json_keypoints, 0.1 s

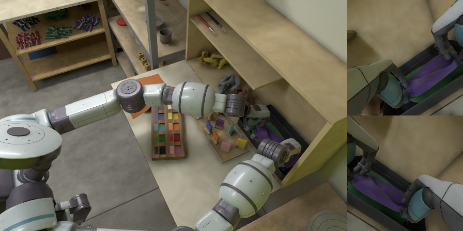R 1084 -291 51, 17 0 -99, 98 4 17, 14, tips 21 41 154, 30 75 155, 5 75 155. L 1083 -102 49, 16 0 -99, -99 3 -16, 15, tips 21 -40 153, 30 -75 154, 6 -76 154. Base. Camera 418 -595 1088, 26 55 -80, 90 -43 0
{"right": {"points": [1063.0, -291.6, 169.5, 1066.8, -292.0, 48.3, 1100.3, -290.8, 54.2], "thumb": [21.2, 40.6, 153.6], "index": [29.7, 75.0, 154.5], "middle": [5.5, 75.1, 154.6]}, "left": {"points": [1063.8, -102.0, 167.0, 1066.2, -101.7, 45.7, 1100.7, -102.8, 51.5], "thumb": [21.4, -40.0, 153.2], "index": [29.7, -75.4, 154.4], "middle": [5.8, -75.5, 154.3]}, "base": [0.0, 0.0, 0.000]}

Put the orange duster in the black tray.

{"right": {"points": [1067.2, -291.5, 171.8, 1066.1, -292.1, 50.2, 1104.7, -290.7, 56.1], "thumb": [21.2, 36.6, 153.6], "index": [29.7, 79.0, 154.5], "middle": [5.5, 79.1, 154.6]}, "left": {"points": [1067.4, -102.0, 169.2, 1065.4, -101.5, 47.5, 1105.5, -102.8, 53.6], "thumb": [21.4, -36.0, 153.2], "index": [29.7, -79.4, 154.4], "middle": [5.8, -79.5, 154.3]}, "base": [0.0, -0.1, 0.000]}
